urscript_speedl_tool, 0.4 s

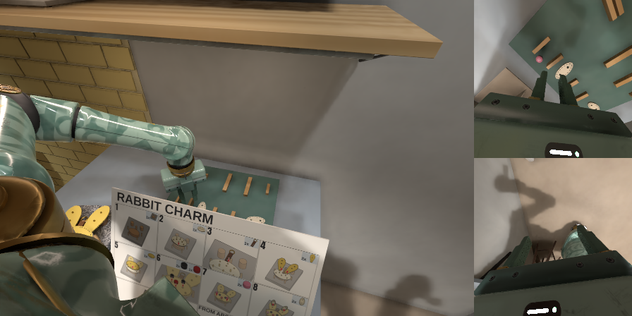R 486 521 -124, 13 98 16, -14 18 -97, 91. L -144 526 417, 0 100 0, 92 0 40, 24. Base. Head 40 41. Camera 604, 0 66 75, 100 0 0

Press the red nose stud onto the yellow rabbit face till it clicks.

speedl(in_tool([0.000, 0.000, 0.000, 0.00, 0.00, 0.00]), a=5) # right
rq_move(45) # right
speedl(in_tool([-0.127, 0.099, 0.056, 0.00, 0.01, 1.06]), a=5) # left
rq_move(200) # left
set_base([0.000, 0.000, 0.000])
set_head([0.00, 0.00])
